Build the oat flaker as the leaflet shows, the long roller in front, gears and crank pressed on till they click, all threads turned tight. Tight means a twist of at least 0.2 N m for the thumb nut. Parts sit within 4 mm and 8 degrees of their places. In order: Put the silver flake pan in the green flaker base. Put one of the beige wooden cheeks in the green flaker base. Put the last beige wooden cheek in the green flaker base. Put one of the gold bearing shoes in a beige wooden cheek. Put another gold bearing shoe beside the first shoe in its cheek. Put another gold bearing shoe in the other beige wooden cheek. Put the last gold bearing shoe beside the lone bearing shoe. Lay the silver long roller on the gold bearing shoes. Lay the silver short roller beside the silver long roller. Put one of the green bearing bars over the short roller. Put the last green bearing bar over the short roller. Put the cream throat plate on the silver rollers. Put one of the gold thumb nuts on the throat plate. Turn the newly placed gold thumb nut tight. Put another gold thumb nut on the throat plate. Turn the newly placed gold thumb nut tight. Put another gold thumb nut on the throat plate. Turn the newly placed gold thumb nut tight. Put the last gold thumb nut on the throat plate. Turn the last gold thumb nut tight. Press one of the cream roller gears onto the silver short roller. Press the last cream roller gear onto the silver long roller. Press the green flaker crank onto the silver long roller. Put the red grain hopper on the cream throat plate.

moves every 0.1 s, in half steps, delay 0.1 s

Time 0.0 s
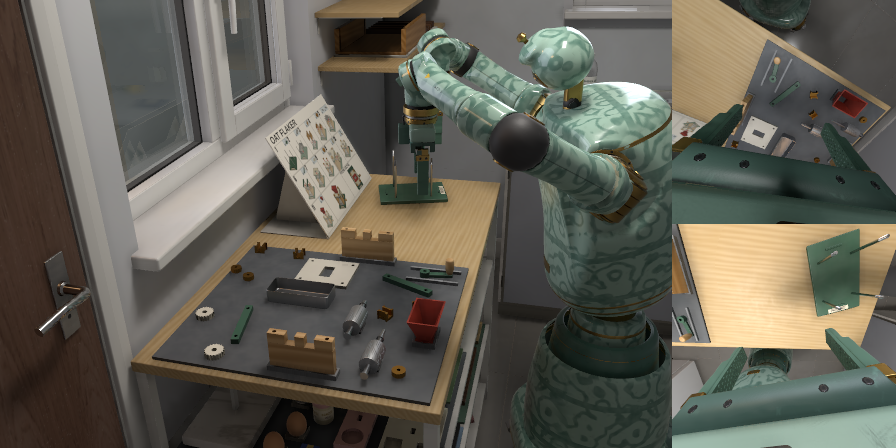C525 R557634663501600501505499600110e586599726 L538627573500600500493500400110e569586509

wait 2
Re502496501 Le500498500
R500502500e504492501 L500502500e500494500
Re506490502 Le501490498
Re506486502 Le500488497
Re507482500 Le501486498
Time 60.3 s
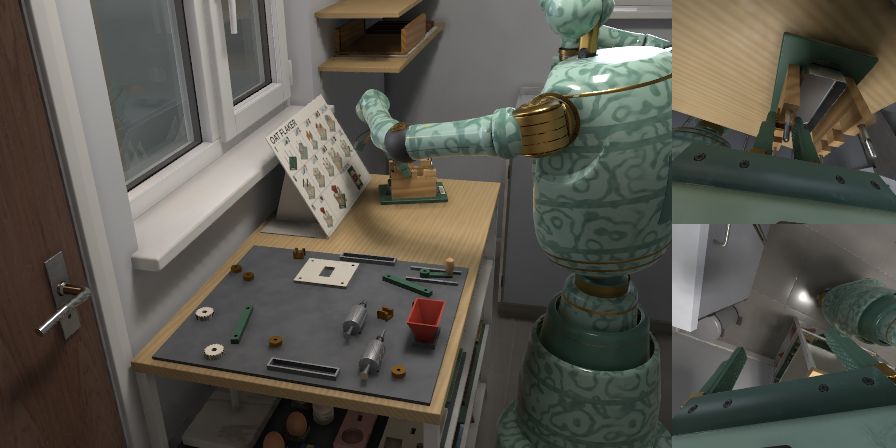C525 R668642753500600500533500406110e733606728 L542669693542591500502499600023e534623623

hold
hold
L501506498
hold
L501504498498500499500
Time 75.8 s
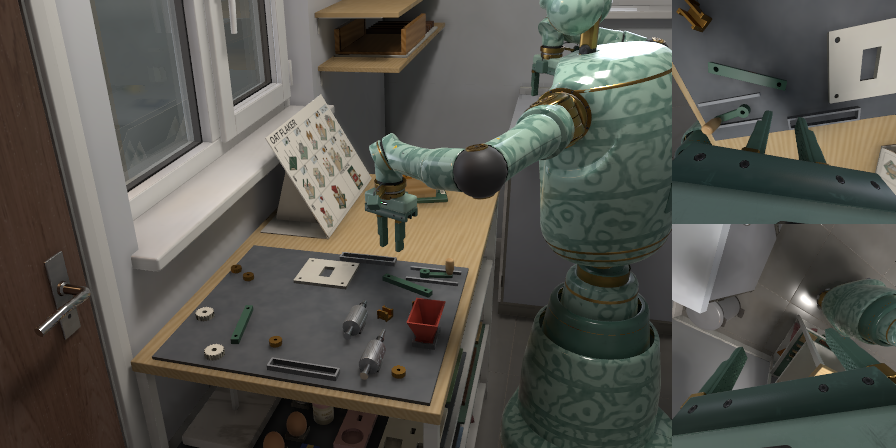C525 R657643767500600499544499410110e725606749 L524672589500600500425500566033e559606526

hold
hold
hold
L496498479
L491498453
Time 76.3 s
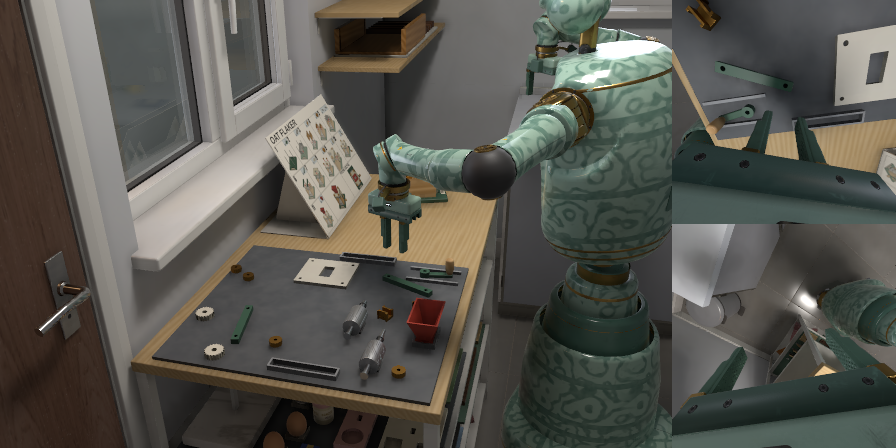C525 R655642768500600500546500411110e723606751 L525672588500600500423500564033e561606526

L486498429
L483498417
L480496407
L481496406
L481498403
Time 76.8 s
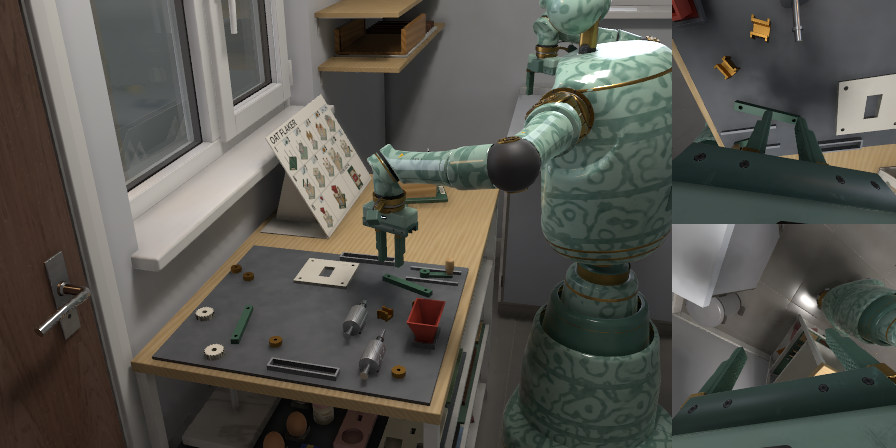C525 R655642768500600500546500411110e723606751 L520672569500600500424500565033e571600520

L481500406e531494486
L483508417
L486518429
L493530457
L496534485
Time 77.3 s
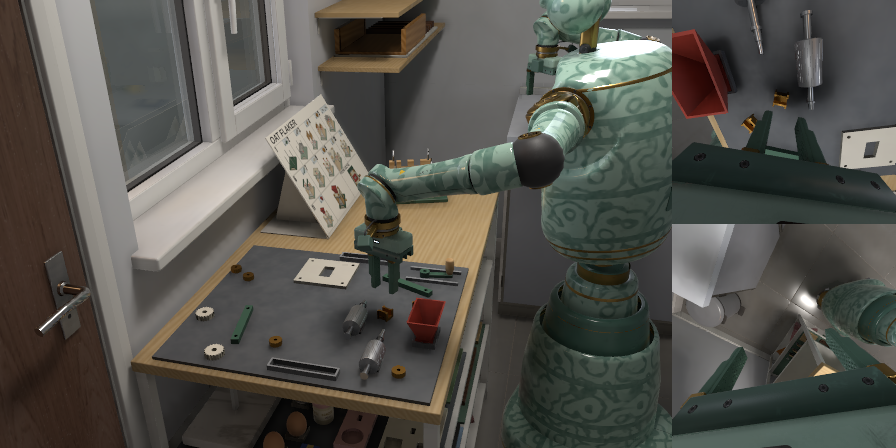C525 R655642768500600500546500411110e723606751 L516674545500600501424500564033e578597517

L500522497
hold
hold
hold
L502518501
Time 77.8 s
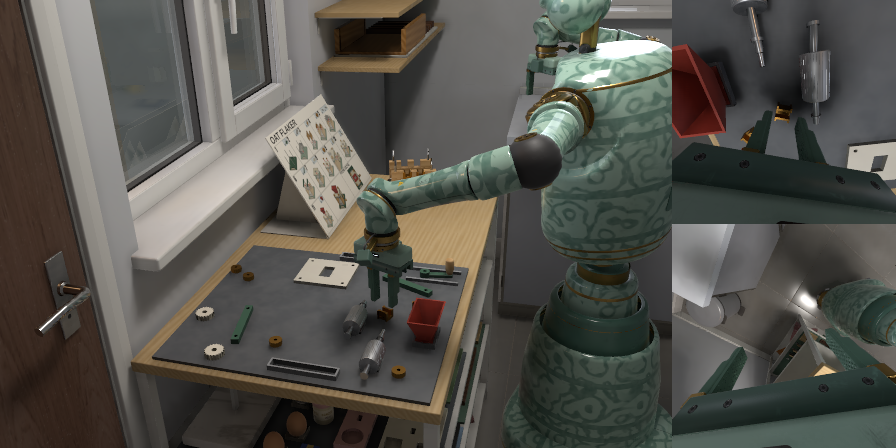C525 R655642768500600500546500411110e723606751 L515678543500600500424500564033e577598517

L503536502500498500500
L503538502
L502530501
L501516498
hold
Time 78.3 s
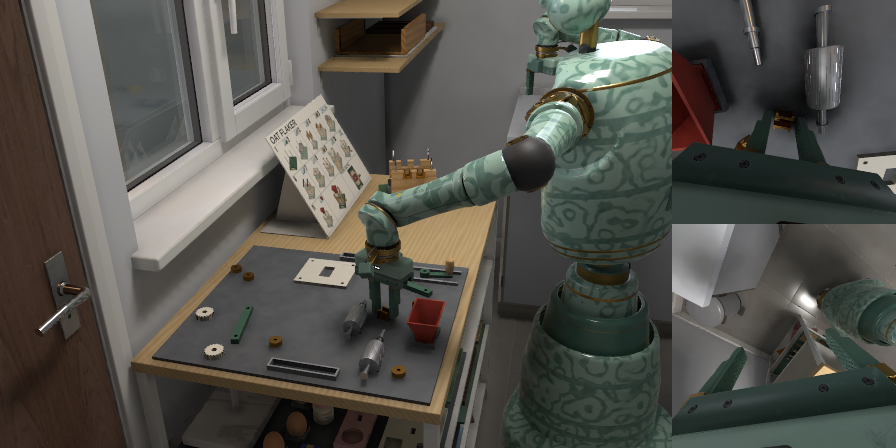C525 R655642768500600500546500411110e723606751 L516686543500600500423500564033e575599518

hold
L500498500499500502467
hold
hold
hold
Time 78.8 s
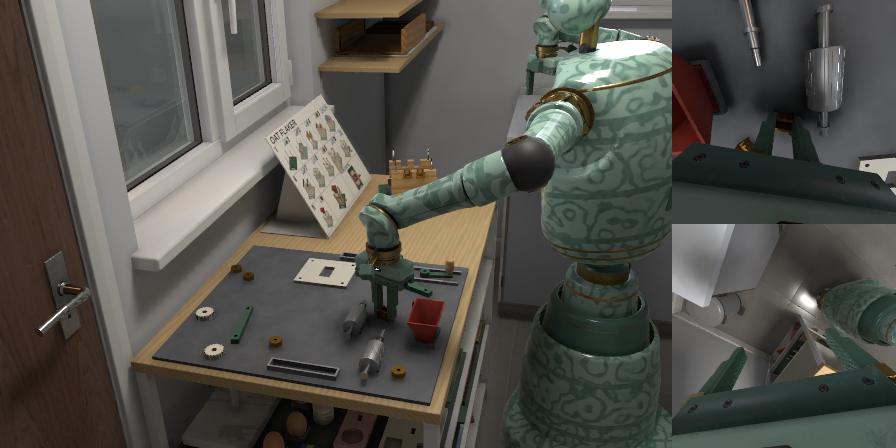C525 R655642768500600500546500411110e723606751 L515687543500600499423500564022e575599518

L502496501
L502478501500498500500
L501458508500494500500
L507454538500484500500
L511460568501472498500
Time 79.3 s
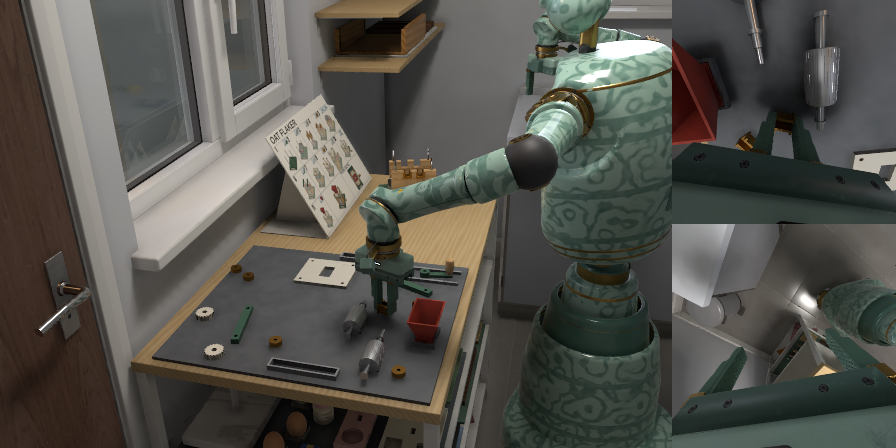C525 R655642768500600500546500411110e723606751 L516682544499600499422500562023e576598517

L514470588501466498500
L515478599500464500500
L516482602500464500500
L515482599501464498500
L515482599501464498500
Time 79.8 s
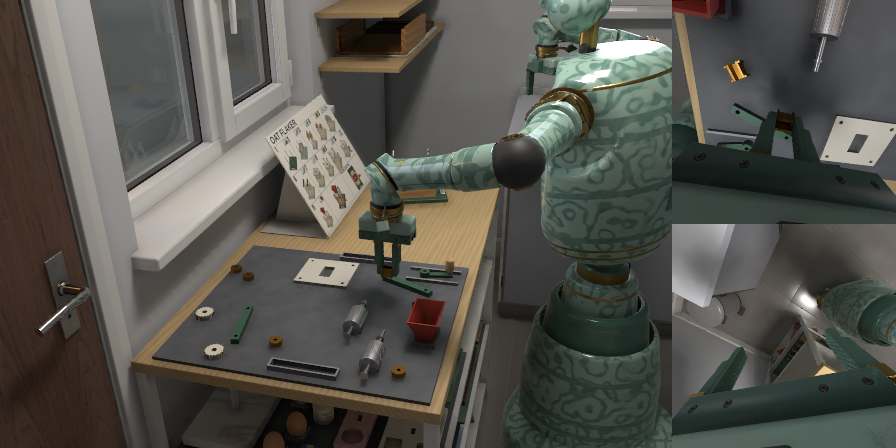C525 R655642768500600500546500411110e723606751 L519674567499600499406500535023e570599520

L517482600500464500500
L517482600500464500500
L517480600502464501500
L515480599502464501500
L515482599500462500500e438526569
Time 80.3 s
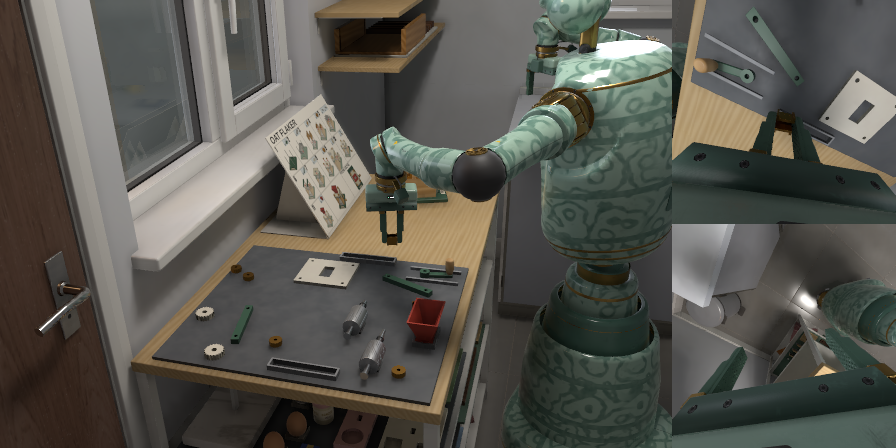C525 R655642768500600500546500411110e723606751 L524669595499600500400499502023e556608531

L515482599500462500500
L517480600500464500500
L518482599501464498500
L517482598502464501500
L517482598502464501500
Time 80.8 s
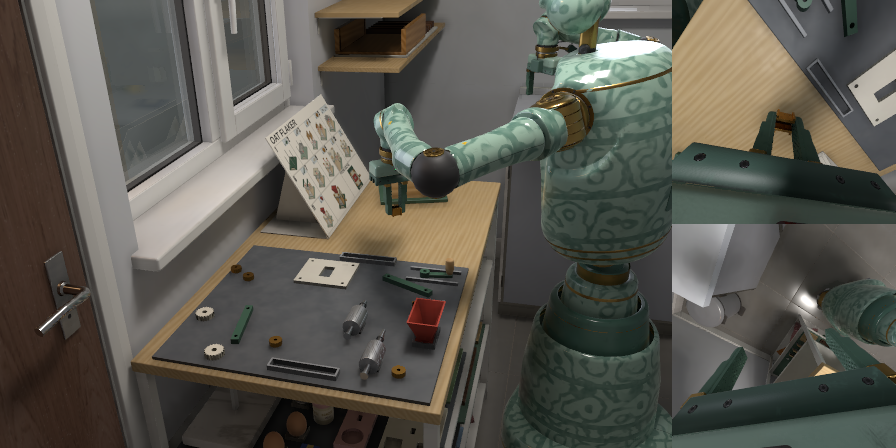C525 R655642768500600500546500411110e723606751 L528664623500600499405500467023e540614552

L517480600502464501500
L517480600500464500500
L515480599500464500500
L517480598503464500500
L517482600503462502500
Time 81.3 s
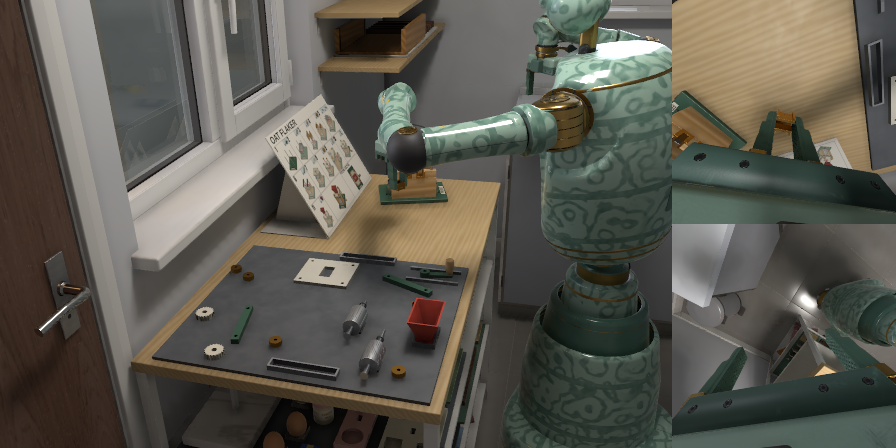C525 R655642768500600500546500411110e723606751 L533658653500600499424499435023e531609584

L515482599502464501500
L515480599502464501500
L517480598502464501500
L517482598503464502500
L515482599504464501500e530488593
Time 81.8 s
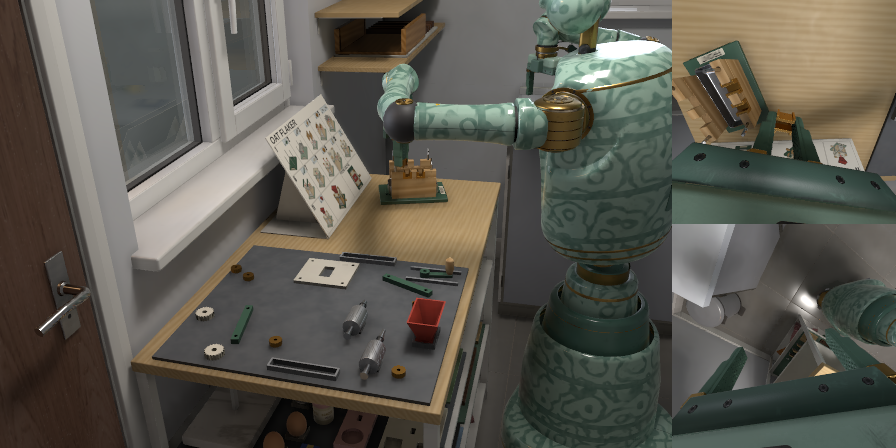C525 R655642768500600500546500411110e723606751 L537654678500600498448499414023e533603607

L514484598503464500500
L514492598502464501500
L515502596503464502500
L515522584503466502500
L510542563503470502500
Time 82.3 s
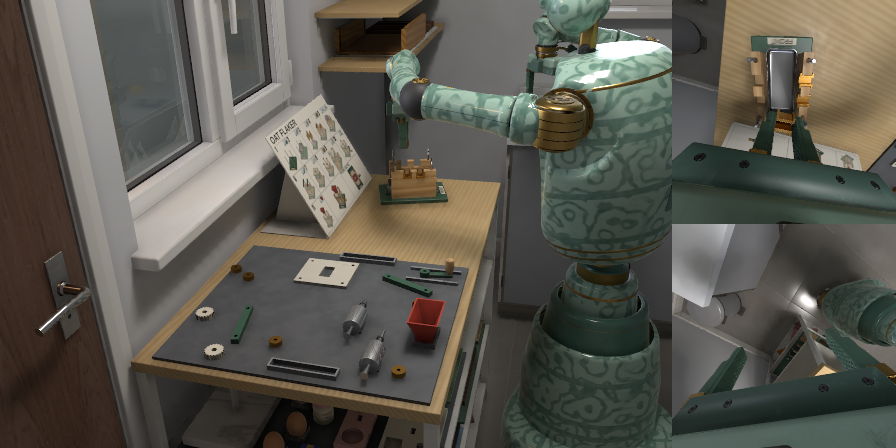C525 R655642768500600500546500411110e723606751 L541651705500600499481499402023e545600634

L504552535502480501500
L500552513503488500500
L499532502
hold
hold
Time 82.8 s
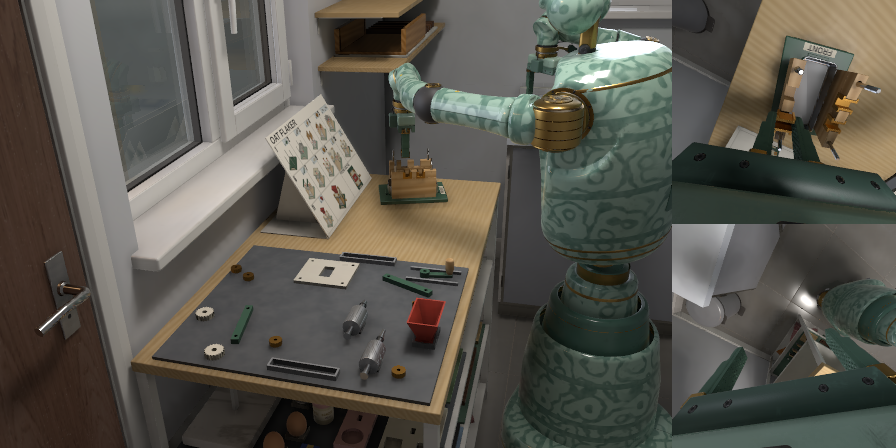C525 R655642768500600500546500411110e723606751 L542663715500600500498500400023e553606643

hold
hold
L498500499
L498500496
hold
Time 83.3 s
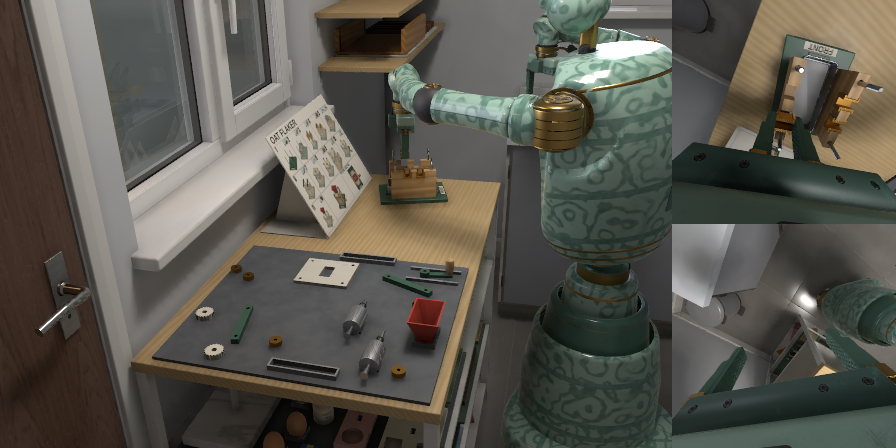C525 R655642768500600500546500411110e723606751 L542663715500600500498500400023e552606643

hold
hold
L500500500
L498506499501498498500
L500508497
L500510497
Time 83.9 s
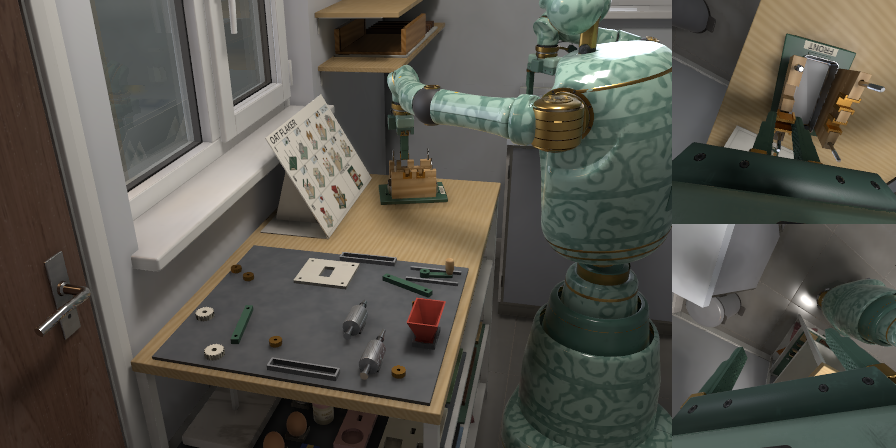C525 R655642768500600500546500411110e723606751 L542664714500600500498500400023e552607642

L498510499
L500510500
L500508500
hold
L501500498
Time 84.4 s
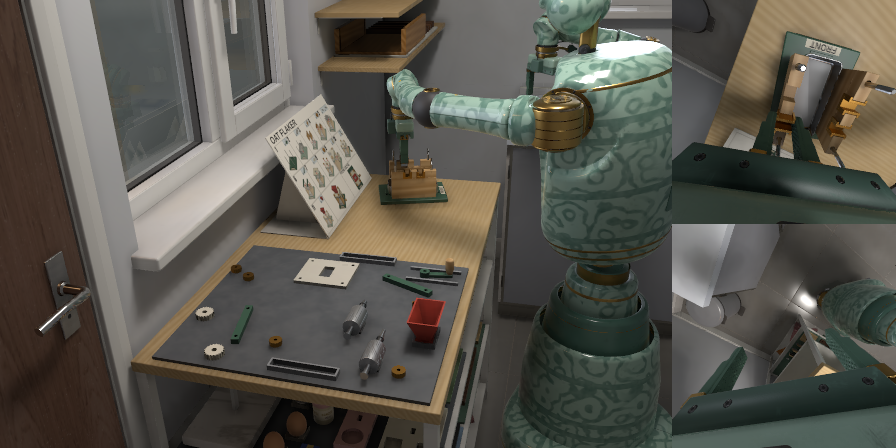C525 R655642768500600500546500411110e723606751 L541667714500600501498501400023e552609642

hold
hold
L501506498
L501514498
L500514500
L500510500500500500510
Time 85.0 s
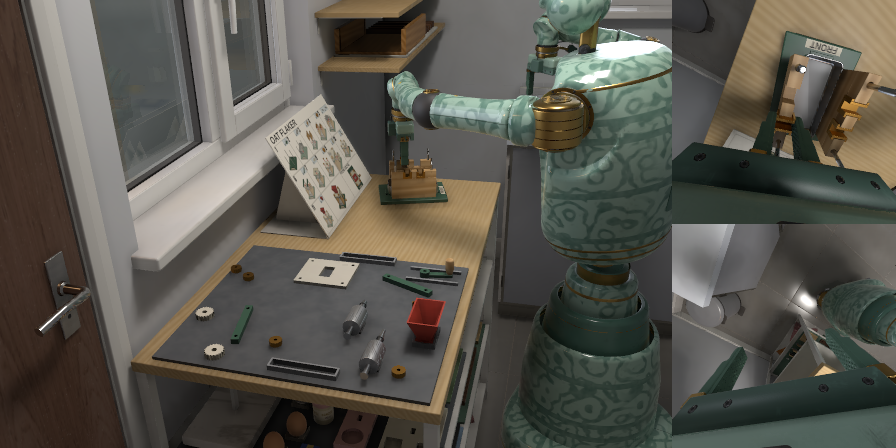C525 R655642768500600500546500411110e723606751 L542668714500600501498501400023e552610642

hold
L501496498
L501476498
L499454494
L502450471500498500500
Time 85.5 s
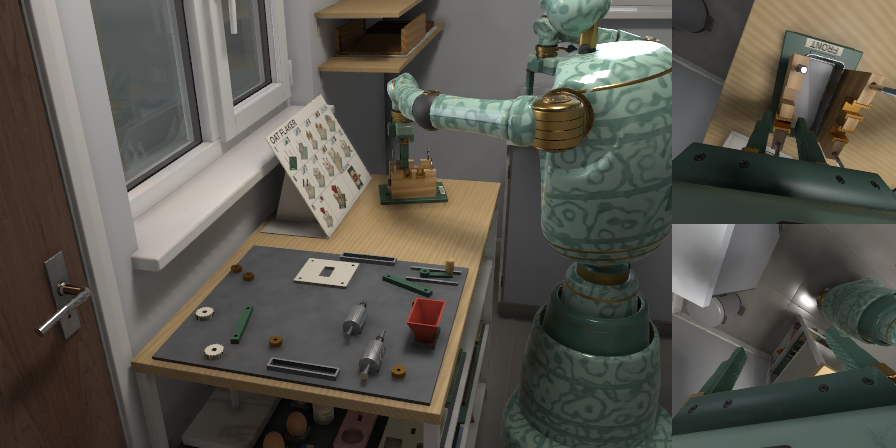C525 R655642768500600500546500411110e723606751 L542668714500600501498501400033e552609642

L505458444
L508476416498498499500
L509490399498496499500
L511502393498496499500
L511506393498496499500
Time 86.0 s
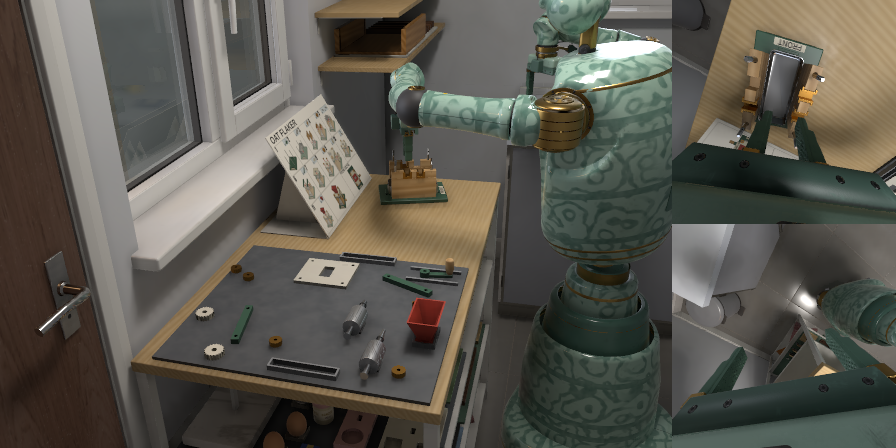C525 R655642768500600500546500411110e723606751 L543659697500600501501501400033e539603625

L511508393498496499500
L511508393497496498500
L509510394497496498500
L508508393498496499500
L506508392498496499500
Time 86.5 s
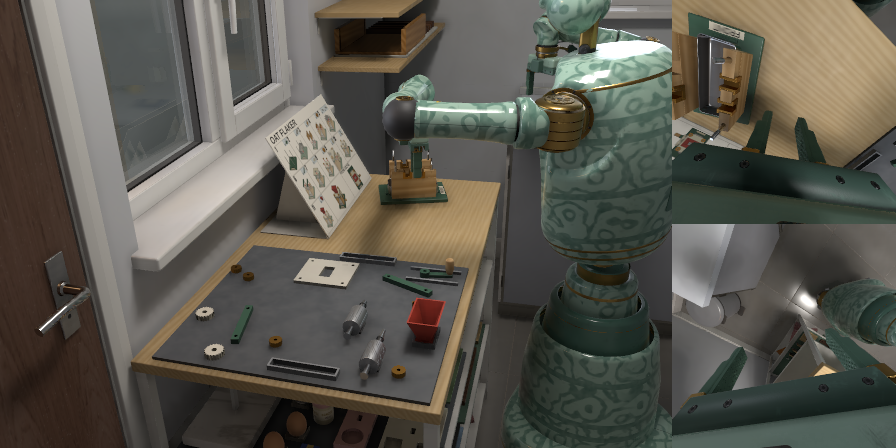C525 R655642768500600500546500411110e723606751 L546661668500600501504501400033e531601598

L503508392
L502510391497496498500
L501510393498496499500
L498508393498496499500
L497508395
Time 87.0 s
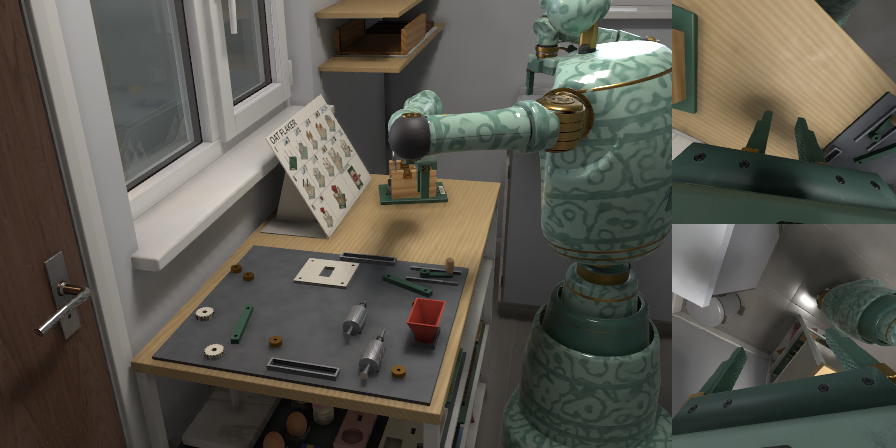C525 R655642768500600500546500411110e723606751 L547664639500600501507501400033e533603568

L495510394498496499500
L493510392
L491508393497496500500
L487508395497496500500
L484508395498496499500
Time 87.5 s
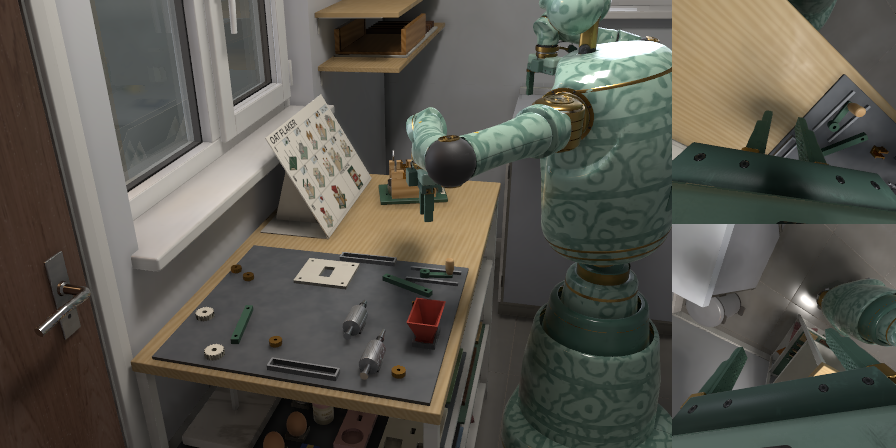C525 R655642768500600500546500411110e723606751 L545666610500600501511501401033e549605538

L482508394498496499500
L481510393497496500500
L481510396497496500500
L479508394
L479508394499496502500
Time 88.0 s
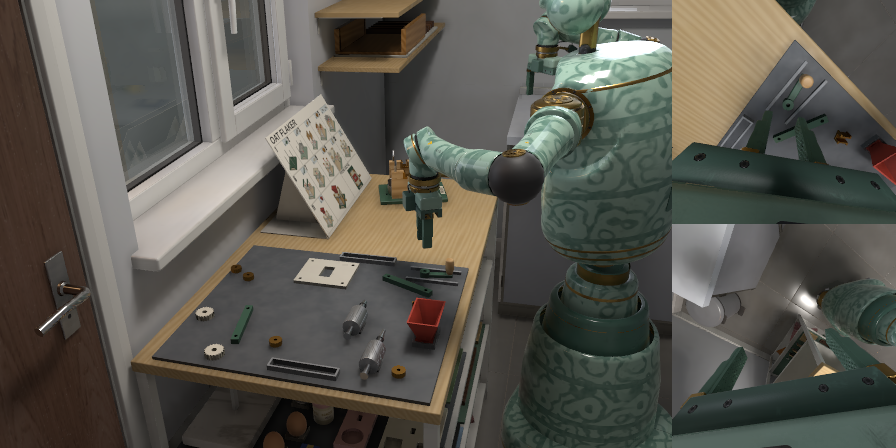C525 R655642768500600500546500411110e723606751 L540668582500600501514501401033e574606518

L479510394e575508474
L479512394498496499500e562512481
L481518403498496499500e546512489
L483526417499496502500
L490534450
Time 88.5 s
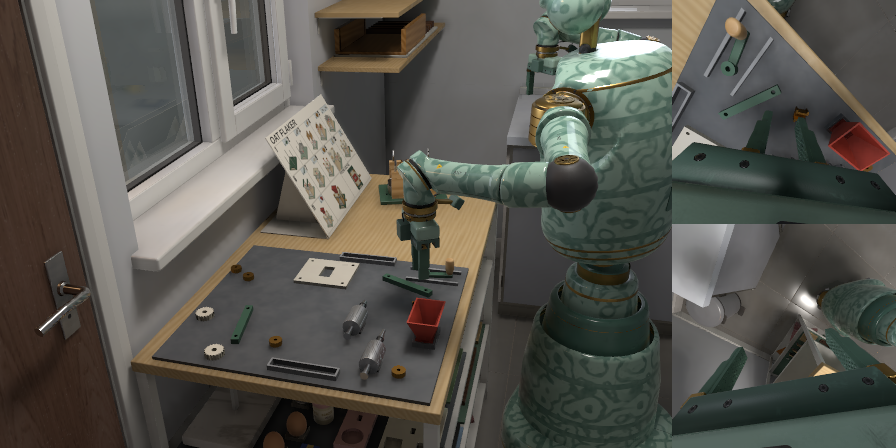C525 R655642768500600500546500411110e723606751 L535672554501600501517501402033e593607512

L497536480
L499524494
L500508497
hold
hold
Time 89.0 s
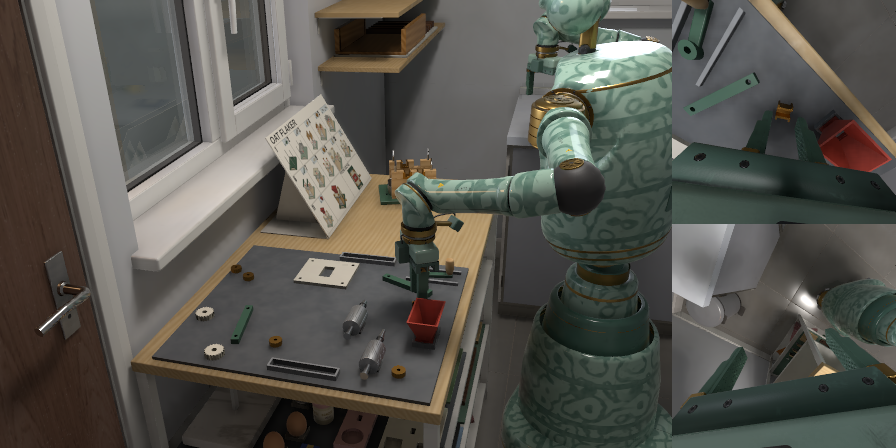C525 R655642768500600500546500411110e723606751 L533679547500600500518500402033e594608512

hold
hold
L502498501
hold
L502500501
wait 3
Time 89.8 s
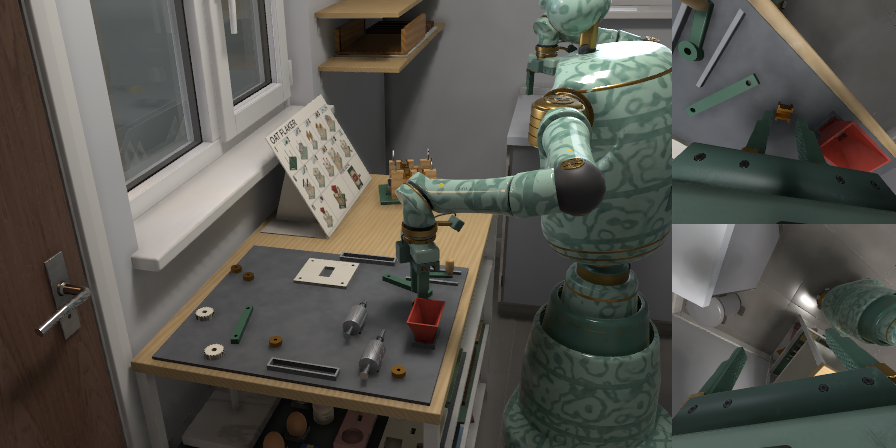C525 R655642768500600500546500411110e723606751 L534679547500600500518500402033e595608512

L500518500
L498536499498500499500e492512501
L498538499
L500528500
L500514500
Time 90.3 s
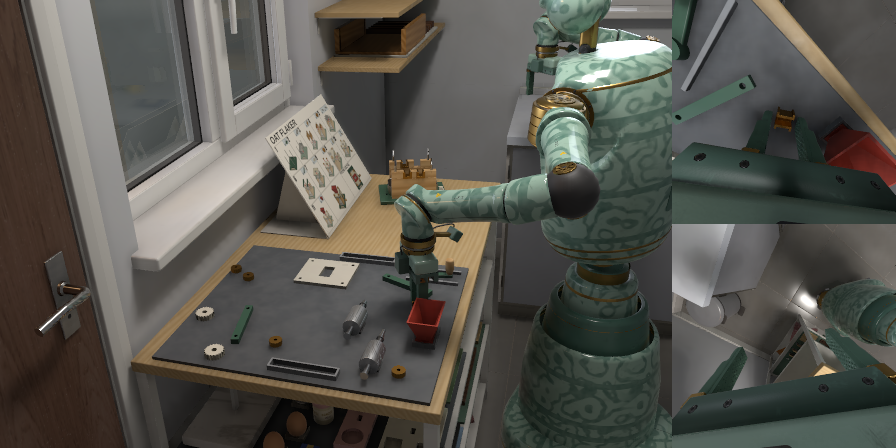C525 R655642768500600500546500411110e723606751 L533686547500600500519500402033e593610512

hold
hold
L500500500500500500467
hold
hold
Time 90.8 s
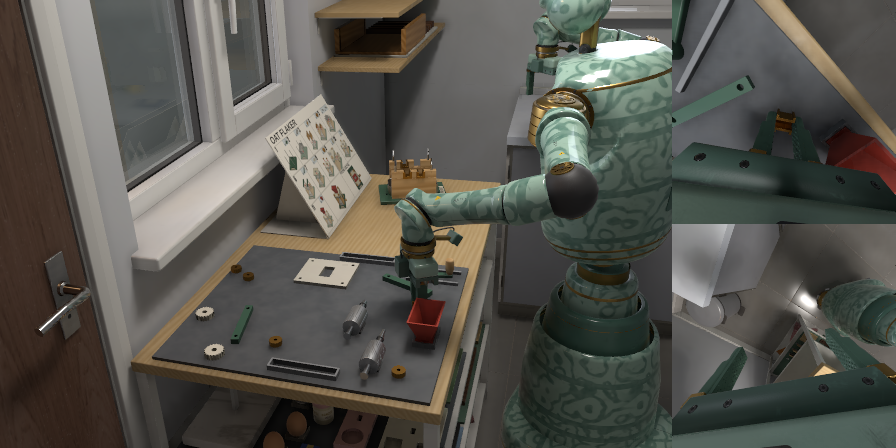C525 R655642768500600500546500411110e723606751 L533687547500600500519500402023e592610512

hold
L502494501
L502474501
L501452508
L505444536500502500500
L508448569e476494505
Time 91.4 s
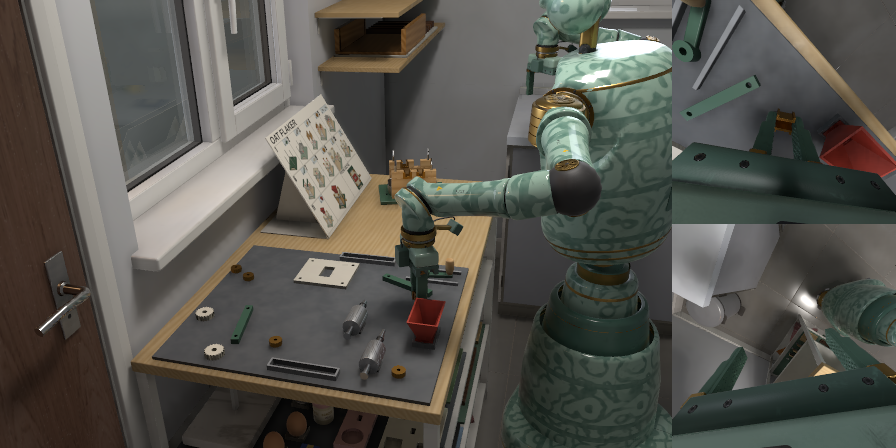C525 R655642768500600500546500411110e723606751 L533680549500600500518500402023e593609512

L509462592500504500500
L509474604
L513484610501504498500
L514488608501504498500
L511486608503504500500
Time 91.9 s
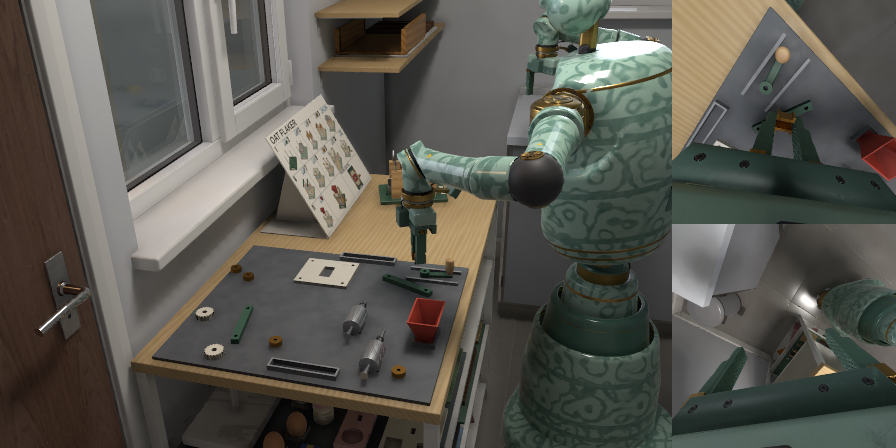C525 R655642768500600500546500411110e723606751 L536672576500600499515499401023e579606516

L513486610503504500500
L513488610500504500500
L513488610500504500500e409498574
L511486608503504500500e417492587
L511484608503504500500
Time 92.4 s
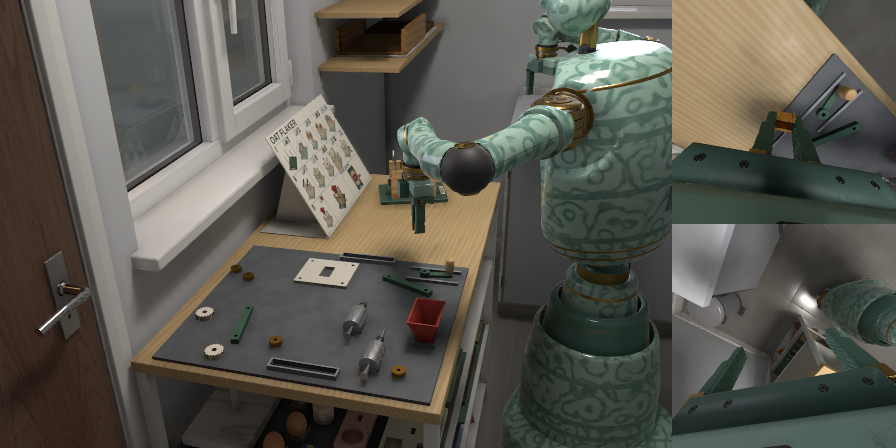C525 R655642768500600500546500411110e723606751 L540668609500600499511499401023e549605538

L514486608502504501500
L511486608502504501500
L511486611503504500500
L513486610503504500500
L511486608502504501500
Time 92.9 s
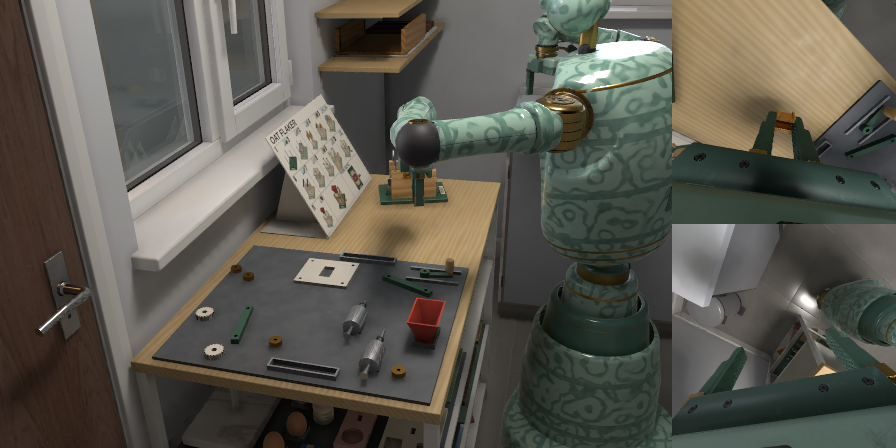C525 R655642768500600500546500411110e723606751 L543664639500600500507500400023e533602568

L511486608502504501500
L510486610502504501500
L511486608502504501500
L510486610503504500500
L510486610503504500500
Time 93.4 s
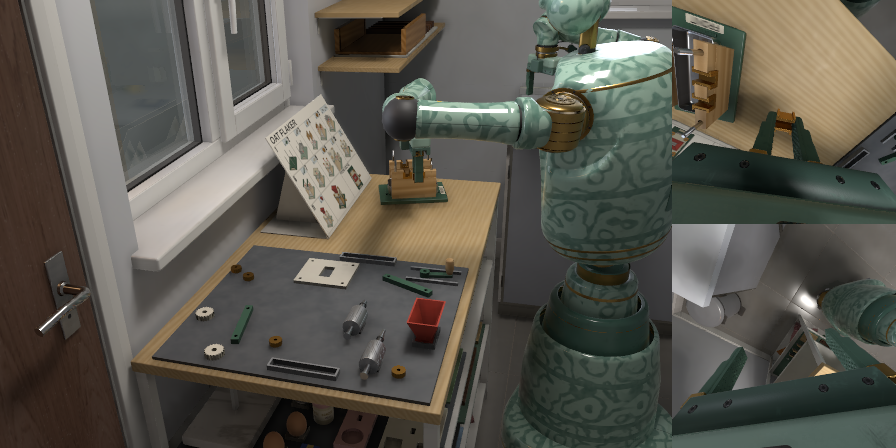C525 R655642768500600500546500411110e723606751 L546661666500600499504499400023e531599594

L510486610502504501500
L511486608503504502500
L509486607503504502500
L508488609
L508494606502504501500
